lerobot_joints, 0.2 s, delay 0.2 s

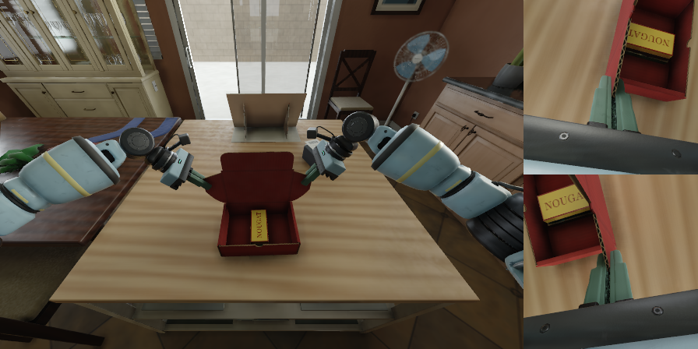R joints 101 34 -66 80 95 -81 -48, 599 -136 178, 1 50 -87, 100 -2 0, 2. L joints 102 46 -75 84 112 -65 -56, 589 171 170, 6 -67 -74, -100 -8 -1, 2. Torso joints 388. Base. Head 0 42. Camera 206 0 558, 74 0 -67, 0 -100 0
{"right_j1.pos": 101.3, "right_j2.pos": 34.2, "right_j3.pos": -65.6, "right_j4.pos": 79.9, "right_j5.pos": 95.1, "right_j6.pos": -81.2, "right_j7.pos": -47.5, "right_grip.pos": 2, "left_j1.pos": 102.3, "left_j2.pos": 45.9, "left_j3.pos": -74.7, "left_j4.pos": 84.3, "left_j5.pos": 112.1, "left_j6.pos": -65.4, "left_j7.pos": -56.0, "left_grip.pos": 2, "t1.pos": 388.3, "forward.pos": 0.0, "left.pos": 0.0, "turn_left.pos": 0.0, "pan.pos": 0.1, "tilt.pos": 42.0}

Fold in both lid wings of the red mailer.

{"right_j1.pos": 98.9, "right_j2.pos": 40.3, "right_j3.pos": -66.1, "right_j4.pos": 95.2, "right_j5.pos": 85.4, "right_j6.pos": -73.3, "right_j7.pos": -21.9, "right_grip.pos": 0, "left_j1.pos": 102.6, "left_j2.pos": 53.5, "left_j3.pos": -78.8, "left_j4.pos": 101.6, "left_j5.pos": 97.2, "left_j6.pos": -50.4, "left_j7.pos": -27.9, "left_grip.pos": 0, "t1.pos": 388.0, "forward.pos": 0.0, "left.pos": 0.0, "turn_left.pos": 0.0, "pan.pos": 0.0, "tilt.pos": 42.0}
